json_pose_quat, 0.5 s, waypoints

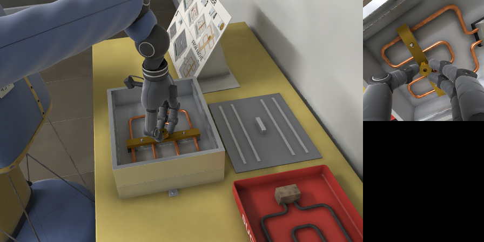R 639 -171 922, 0 0 -100, 29 96 0, 17, tips 0 -20 176, 15 20 178, -15 20 177. Camera 795 -886 1580, -11 75 -65, 99 10 -5
{"arm": {"position": [0.639, -0.171, 0.922], "rotation": [0.000, -0.147, -0.989, 0.000], "gripper": 0.017, "thumb": [0.000, -0.020, 0.176], "index": [0.015, 0.020, 0.178], "middle": [-0.015, 0.020, 0.177]}}

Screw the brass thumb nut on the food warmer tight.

{"arm": {"position": [0.638, -0.169, 0.923], "rotation": [-0.001, -0.562, -0.827, 0.001], "gripper": 0.002, "thumb": [0.000, -0.004, 0.169], "index": [0.015, 0.007, 0.173], "middle": [-0.015, 0.008, 0.173]}}
